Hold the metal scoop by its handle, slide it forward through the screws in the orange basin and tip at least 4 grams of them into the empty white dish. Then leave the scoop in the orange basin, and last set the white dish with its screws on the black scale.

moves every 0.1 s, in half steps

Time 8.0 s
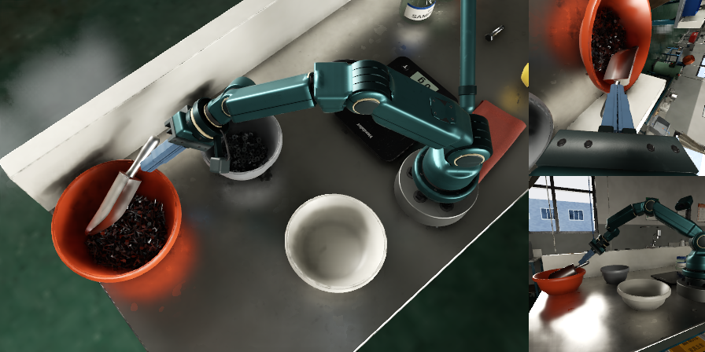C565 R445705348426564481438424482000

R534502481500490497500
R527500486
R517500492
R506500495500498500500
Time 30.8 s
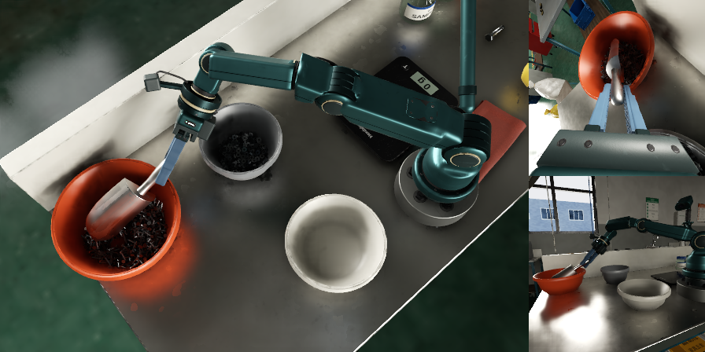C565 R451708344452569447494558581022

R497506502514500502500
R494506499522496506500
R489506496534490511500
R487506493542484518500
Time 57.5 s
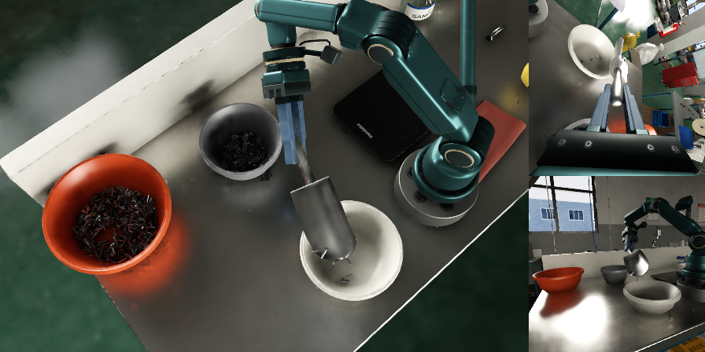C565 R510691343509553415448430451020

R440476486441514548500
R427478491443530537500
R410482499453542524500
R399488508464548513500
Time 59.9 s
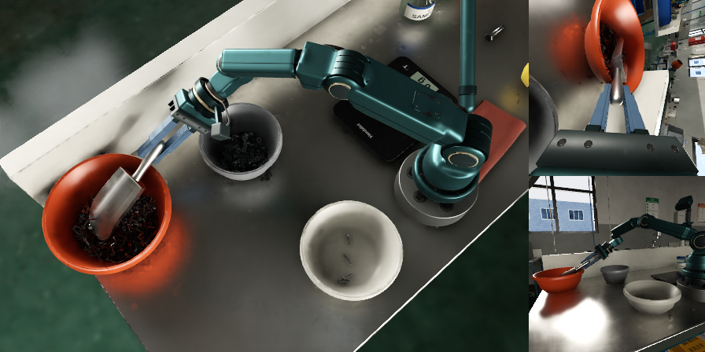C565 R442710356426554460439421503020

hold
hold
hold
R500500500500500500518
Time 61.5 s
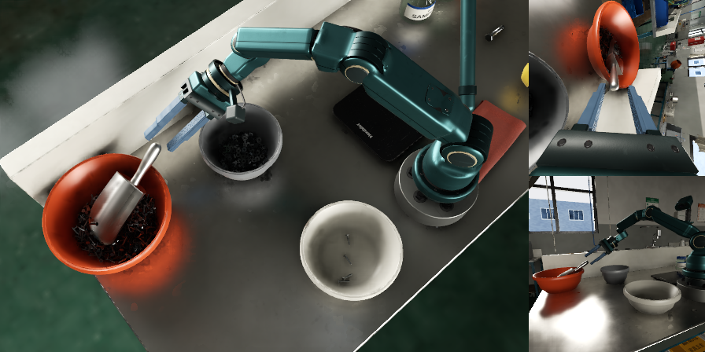C565 R449702359426555460439421503041

hold
hold
hold
hold
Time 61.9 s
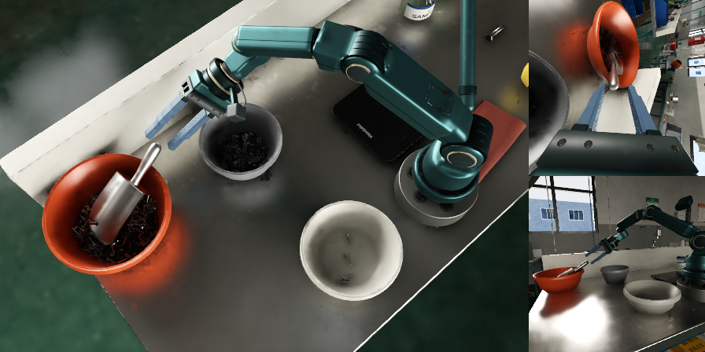C565 R450702360427555460439421503041

hold
hold
hold
hold
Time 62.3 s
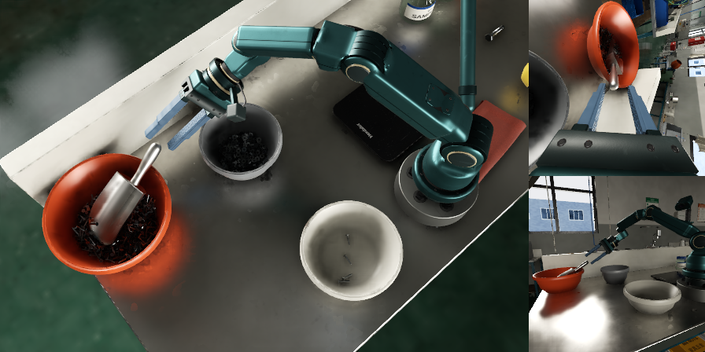C565 R450702360427555460439421503041

R507500489498498494503
R518500478492498486508
R541500458487496470500
R564504442481498454500
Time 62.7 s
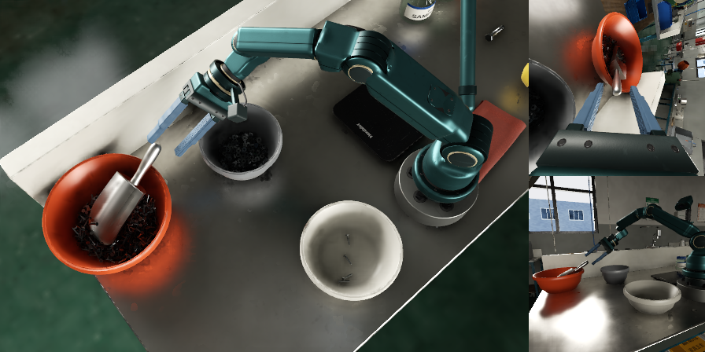C565 R453702355432559456432427506049

R587508427479500435500
R608512421481506424500
R621516421488510416500
R630518426497514411500
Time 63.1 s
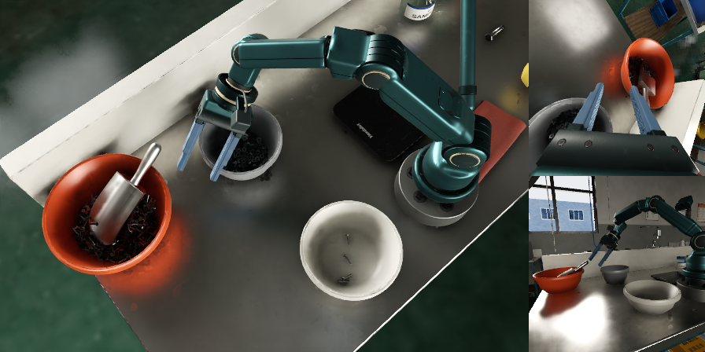C565 R470704343459577451409461515049

R635518432507520411500
R640518439517524411500
R643518446526528413500
R645518452536530416500
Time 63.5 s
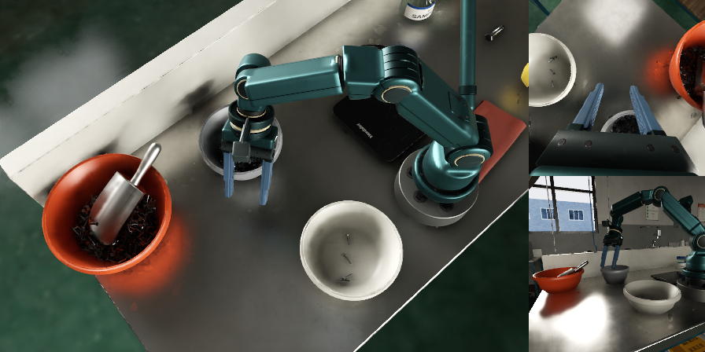C565 R492707332495592461404506526049

R639522460542530427500
R625526465545528437500
R598524476538520455500
R569520484527514469500
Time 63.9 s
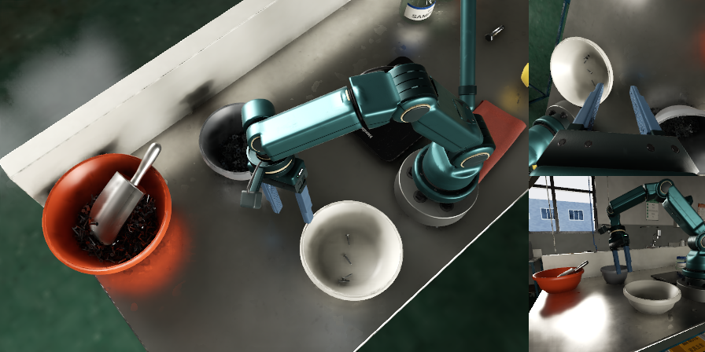C565 R511710327522596481415529544049

R539512492515508483500
hold
hold
hold
hold
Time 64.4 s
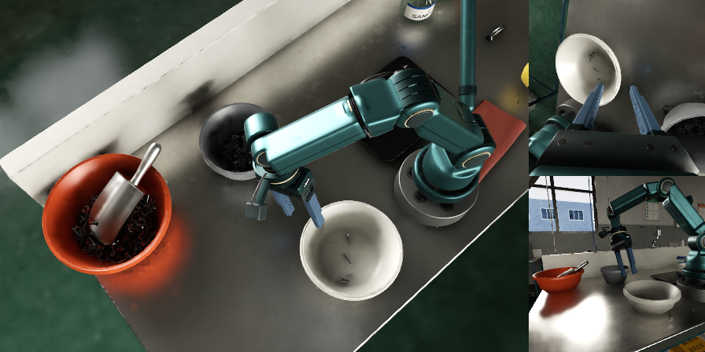C565 R514711326527595485418531547049

R506510498
R511522494500498500496
R518542491
R523556487500498500497
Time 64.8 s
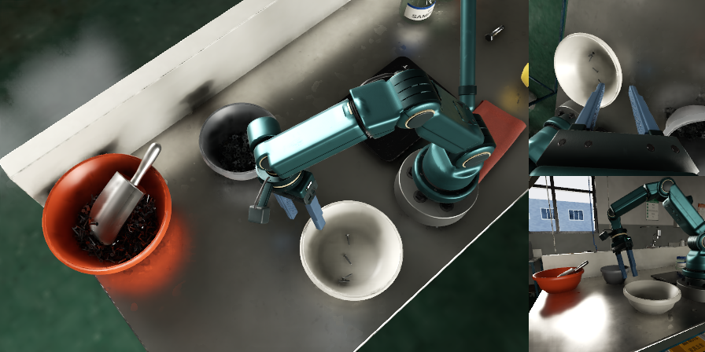C565 R516714325527595485417531547045

R524562489
R520558490
R515548493
R511538494
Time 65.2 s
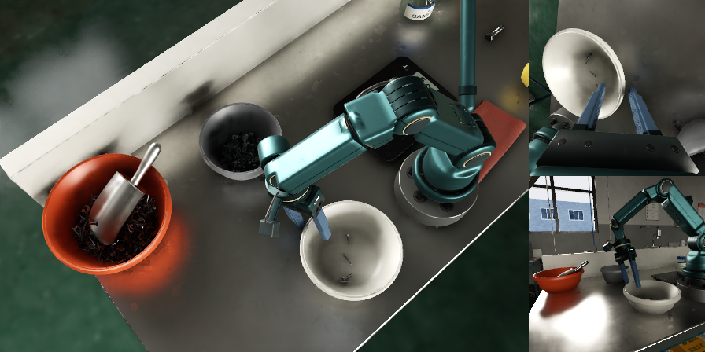C565 R519724324527595485417531547042

R508524497
R503512498500500500497
R502504499
R500502500500500500461
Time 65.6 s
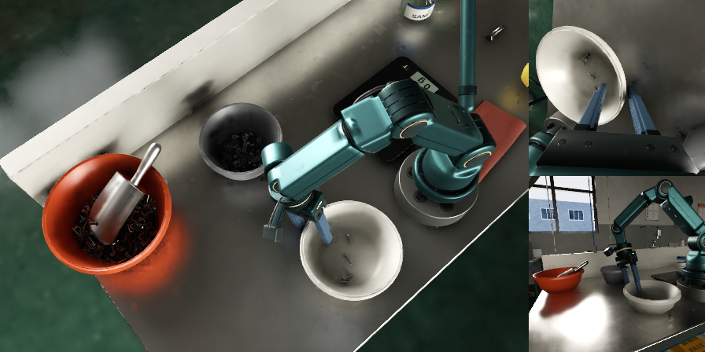C565 R520727323527595485417531546039

R500500500
hold
hold
hold
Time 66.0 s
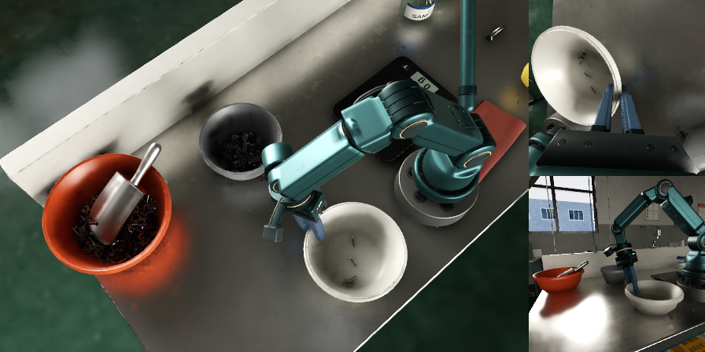C565 R520727323527595485417531546012

hold
hold
hold
R499486498
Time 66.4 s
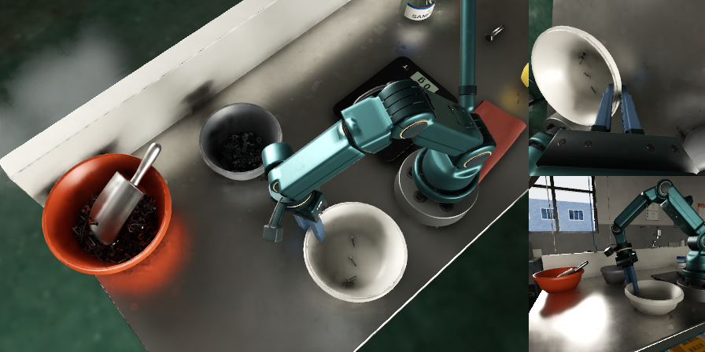C565 R520727323527595485417531546012

R500472500
R497454512500496500500
R491444535500492500500
R483454572500482500500
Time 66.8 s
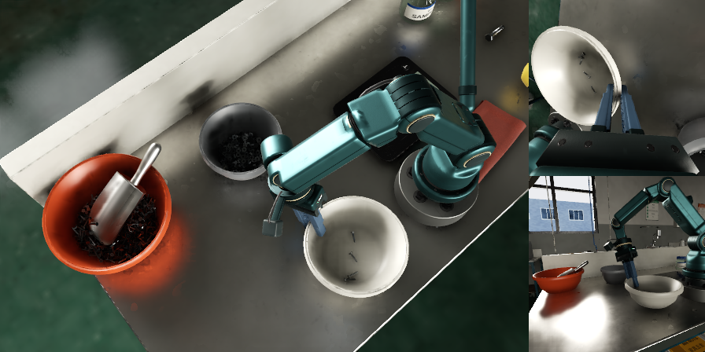C565 R520721325527595485416531545012

R477470607500474500500
R478484634500468500500
R483490648502468499500
R496492651502470499500
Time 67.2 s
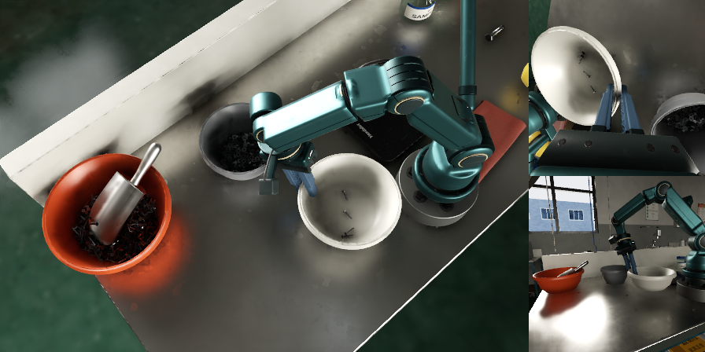C565 R516717344529595489410531532012

R509494651502474499500
R527494649502476499500
R544494644502478499500
R565492635502480499500
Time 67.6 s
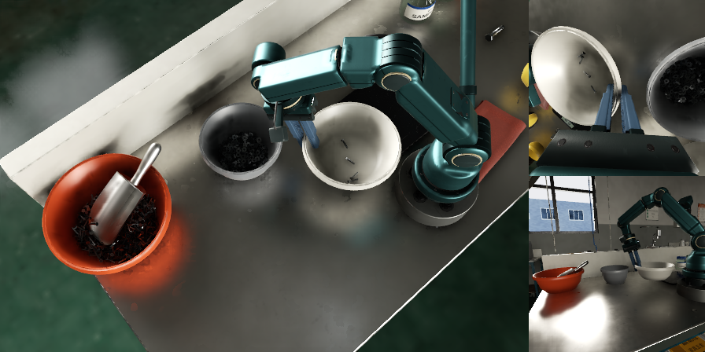C565 R519716368530595493407531519012

R580490625502480499500
R594490614502480499500
R597492602502480499500
R584502579502482499500
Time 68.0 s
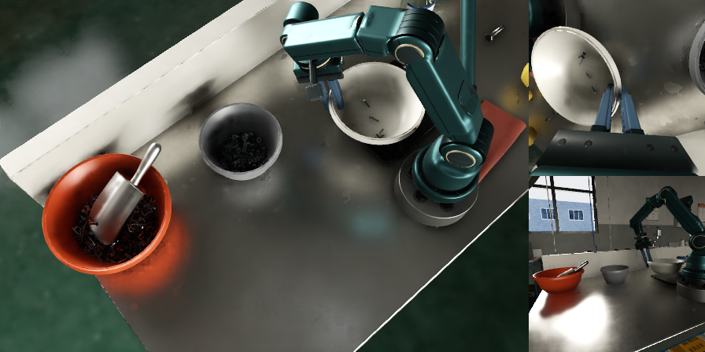C565 R533714387530595496405530509012

R562514553502486499500
R538528529
R517536512
R505538503
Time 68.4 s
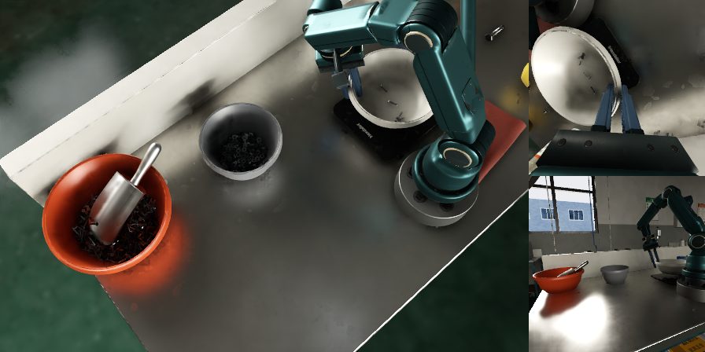C565 R541718393531595499405531504012

R500534500
R499522498
hold
hold
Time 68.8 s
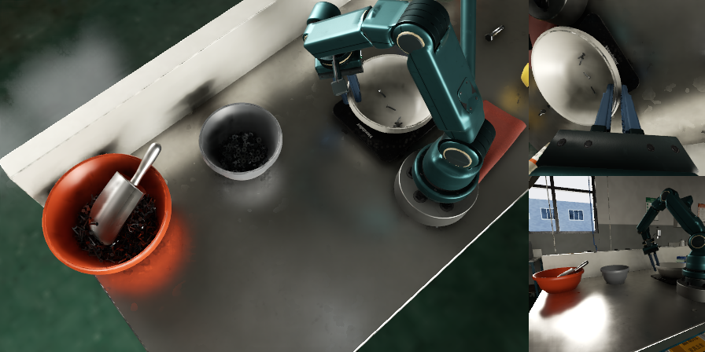C565 R541722393531595499405531504012

hold
hold
R500502500
R500504500500500500528
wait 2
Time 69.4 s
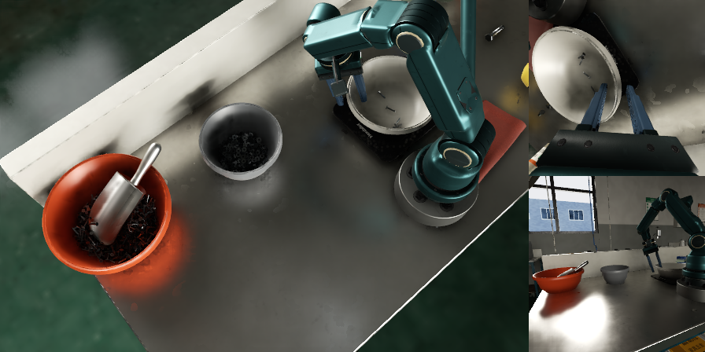C565 R541723393531595499405531504040

hold
R500498500
R496484501
R490466500
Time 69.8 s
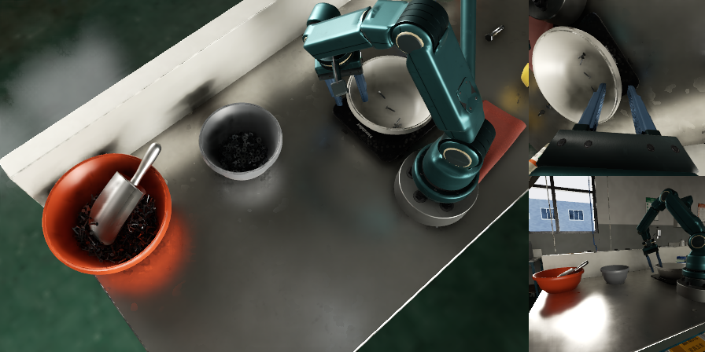C565 R541722393531595499405531504040

R482442499
R474422500
R469400499
R466390499
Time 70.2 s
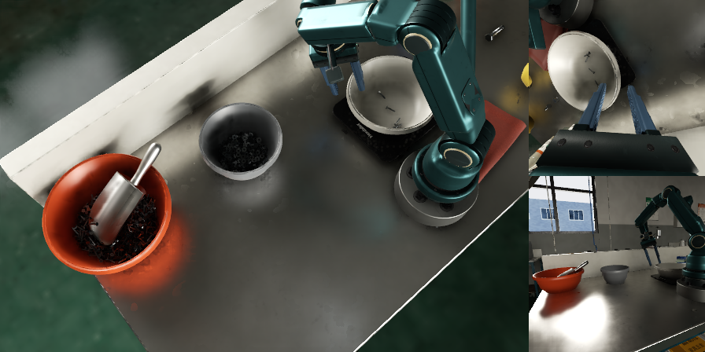C565 R537711393531595499405531504040

R469402496500498500500
R478424497
R488456497
R494478499
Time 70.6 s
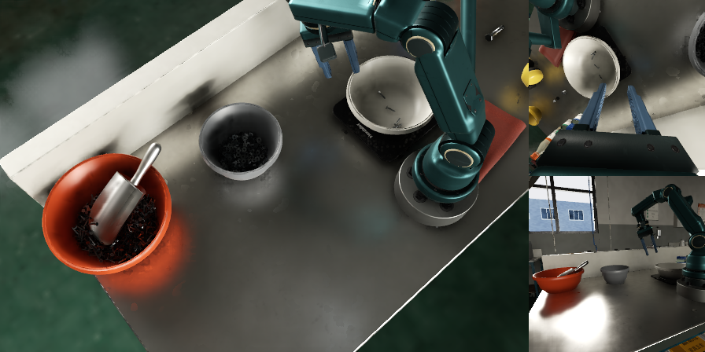C565 R533697393530595499405530503040

hold
hold
hold
hold
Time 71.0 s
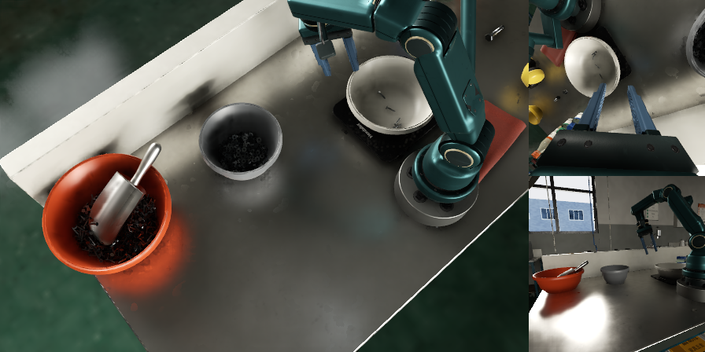C565 R533696393531595499405531503040

hold
hold
hold
hold
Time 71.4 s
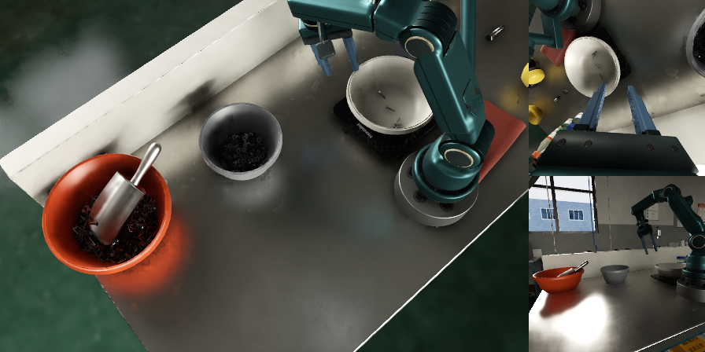C565 R533696393531595499405531503040

hold
hold
hold
hold
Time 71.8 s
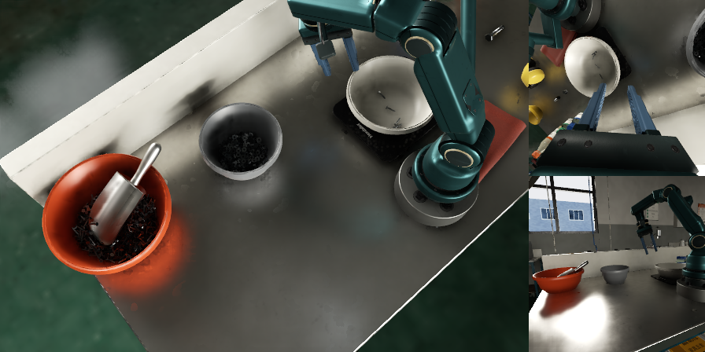C565 R533696393531595499405531503040

done
